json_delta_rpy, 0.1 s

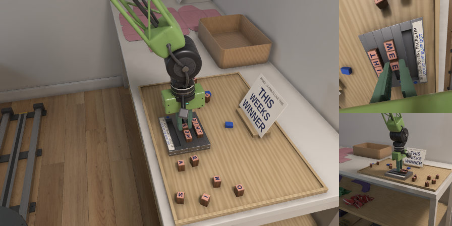R 877 -26 38, 6 0 -100, -100 -6 -6, 17. Camera 725 -653 651, 13 75 -65, 98 -17 -1

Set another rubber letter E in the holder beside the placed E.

{"arm": {"position": {"x": 0.4, "y": -1.5, "z": -1.8}, "rotation": {"roll": -0.1, "pitch": 1.0, "yaw": 0.0}, "grip": 0.11}}
